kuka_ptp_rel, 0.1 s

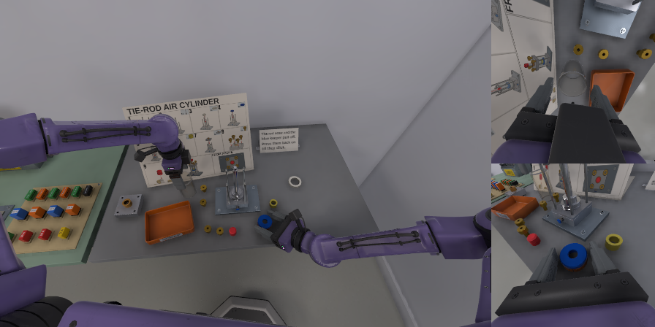R joints 83 44 44 120 -57 37 111, 408 -29 20, 50 74 -45, 83 -56 0, 61. L joints 117 49 44 102 -56 -74 -15, 504 264 106, 0 0 -100, -98 -19 0, 74. Torso joints 821. Base. Head 6 51. Camera 126 8 681, 62 6 -78, 10 -99 0

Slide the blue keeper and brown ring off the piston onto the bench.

R: PTP_REL {A1 0.66, A2 0.25, A3 -0.17, A4 0.56, A5 0.56, A6 -0.12, A7 -0.26}
